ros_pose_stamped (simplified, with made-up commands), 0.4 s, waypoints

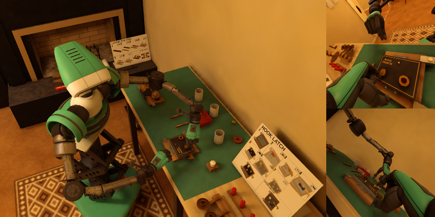R 510 -7 77, 25 68 -69, 23 65 73, 20, tips 15 22 124, 15 71 125, 6 43 74, -10 40 66, -21 40 59. L 594 158 64, -2 18 -98, -9 98 18, 37, tips 15 -8 124, 14 -77 125, 7 -43 74, -10 -40 66, -22 -39 60. Base. Camera 899 -961 1389, -29 68 -68, 93 36 -3
right_pose: {position: {x: 0.5097, y: -0.0074, z: 0.0771}, orientation: {x: 0.156, y: 0.905, z: 0.390, w: 0.070}}
right_gripper: {position: 0.0198}
right_thumb: {thumb_x: 0.0153, thumb_y: 0.0225, thumb_z: 0.1239}
right_index: {index_x: 0.0153, index_y: 0.0714, index_z: 0.1254}
right_middle: {middle_x: 0.0064, middle_y: 0.0432, middle_z: 0.0740}
right_ring: {ring_x: -0.0097, ring_y: 0.0403, ring_z: 0.0660}
right_little: {little_x: -0.0211, little_y: 0.0395, little_z: 0.0592}
left_pose: {position: {x: 0.5942, y: 0.1582, z: 0.0635}, orientation: {x: 0.047, y: -0.995, z: -0.088, w: 0.005}}
left_gripper: {position: 0.0367}
left_thumb: {thumb_x: 0.0147, thumb_y: -0.0082, thumb_z: 0.1242}
left_index: {index_x: 0.0138, index_y: -0.0767, index_z: 0.1250}
left_middle: {middle_x: 0.0067, middle_y: -0.0432, middle_z: 0.0743}
left_ring: {ring_x: -0.0101, ring_y: -0.0404, ring_z: 0.0659}
left_little: {little_x: -0.0216, little_y: -0.0390, little_z: 0.0596}
base: {forward: 0.0000, left: 0.0000, turn_left: 0.000}

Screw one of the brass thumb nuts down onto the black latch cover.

right_pose: {position: {x: 0.5094, y: -0.0083, z: 0.0772}, orientation: {x: 0.157, y: 0.905, z: 0.390, w: 0.070}}
right_gripper: {position: 0.0197}
right_thumb: {thumb_x: 0.0155, thumb_y: 0.0231, thumb_z: 0.1243}
right_index: {index_x: 0.0153, index_y: 0.0716, index_z: 0.1253}
right_middle: {middle_x: 0.0064, middle_y: 0.0435, middle_z: 0.0734}
right_little: {little_x: -0.0217, little_y: 0.0395, little_z: 0.0586}
left_pose: {position: {x: 0.5712, y: 0.1510, z: 0.0627}, orientation: {x: 0.043, y: -0.995, z: -0.087, w: 0.007}}
left_gripper: {position: 0.0443}
left_thumb: {thumb_x: 0.0146, thumb_y: -0.0085, thumb_z: 0.1241}
left_index: {index_x: 0.0161, index_y: -0.0926, index_z: 0.1251}
left_ring: {ring_x: -0.0101, ring_y: -0.0404, ring_z: 0.0661}
left_little: {little_x: -0.0210, little_y: -0.0391, little_z: 0.0591}
base: {forward: 0.0005, left: 0.0000, turn_left: -0.001}
